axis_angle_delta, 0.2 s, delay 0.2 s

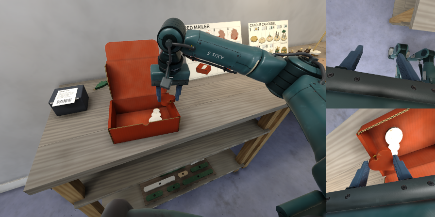R 492 -152 121, 18 -4 -98, 20 98 0, 52. L 283 397 132, 11 0 -99, -1 -100 0, 76. Base. Camera 111 -24 405, 74 -21 -64, -28 -96 0

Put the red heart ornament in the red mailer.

right position: -1.5 11.7 -0.8; rotation: 0.05 0.02 1.00 7.3; gripper: 4.6
left position: 0.0 0.0 0.0
base: 0.0 0.0 0.0
